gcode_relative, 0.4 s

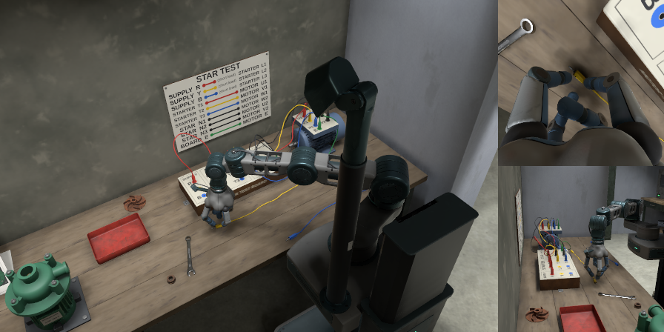R 466 271 806, 0 5 -100, -4 -100 -5, 0, tips 0 -35 157, 20 0 157, 0 -24 98, -20 0 157. Base. Camera -532 624 2006, 67 -32 -67, -49 -87 -7

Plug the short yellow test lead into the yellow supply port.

G91 G1 X4.6 Y0.9 Z-21.0 A0.5 B-0.2 C-0.9 S0.0
